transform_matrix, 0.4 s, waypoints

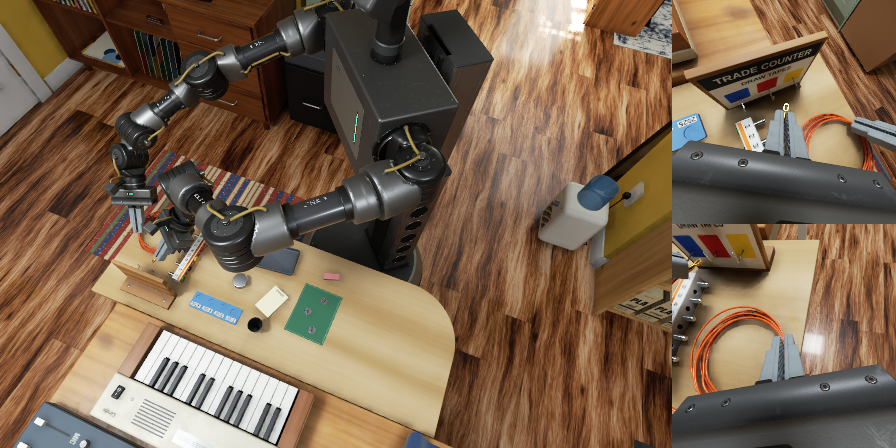R 719 -31 21, 21 65 -73, 95 -31 0, 4. L 652 104 74, 63 16 -76, 25 -97 1, 4. Base. Camera 378 671 1054, -18 -46 -87, -95 30 3
right matrix: 0.225 0.951 0.210 0.719 0.693 -0.308 0.652 -0.031 0.685 -0.001 -0.728 0.021; gripper: 0.004
left matrix: 0.737 0.255 0.627 0.652 0.198 -0.967 0.161 0.104 0.647 0.006 -0.763 0.074; gripper: 0.004
base: 0.000 0.000 0.000

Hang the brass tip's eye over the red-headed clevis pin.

right matrix: 0.226 0.951 0.210 0.719 0.693 -0.308 0.652 -0.032 0.685 -0.002 -0.728 0.021; gripper: 0.000
left matrix: 0.713 0.355 0.604 0.646 0.271 -0.935 0.230 0.116 0.647 -0.001 -0.763 0.078; gripper: 0.000
